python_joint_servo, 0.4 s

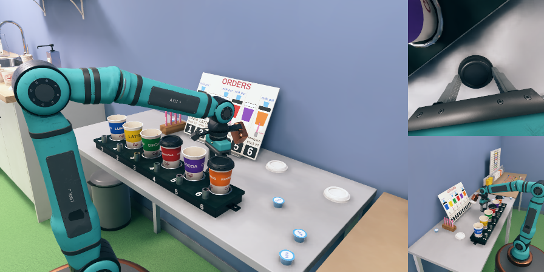R joints -9 -11 120 0 71 6, 522 75 21, 0 0 -100, -5 100 0, 70. Base. Camera 60 -871 572, 37 85 -37, 92 -39 2
arm.servo_j([-0.161, -0.189, 2.093, 0.000, 1.240, 0.107])
arm.gripper.move(0.070)
base.move(0.000, 0.000, 0.000)

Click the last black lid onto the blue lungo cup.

arm.servo_j([-0.167, -0.205, 2.063, -0.001, 1.275, 0.114])
arm.gripper.move(0.062)
